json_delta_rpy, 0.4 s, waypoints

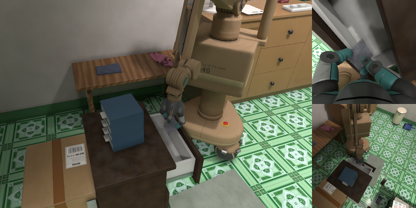R 586 -80 608, 6 -6 -100, -26 -96 4, 36, tips 0 -40 120, 3 1 115, -36 21 120. Camera 1373 201 1321, -73 -33 -60, -42 91 2

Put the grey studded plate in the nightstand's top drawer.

{"arm": {"position": {"x": 7.2, "y": -7.4, "z": -45.5}, "grip": 0.15, "thumb": {"thumb_x": 0.0, "thumb_y": 6.6, "thumb_z": -2.3}, "index": {"index_x": -0.1, "index_y": -0.2, "index_z": 0.5}, "middle": {"middle_x": 9.5, "middle_y": -5.1, "middle_z": -3.3}}}
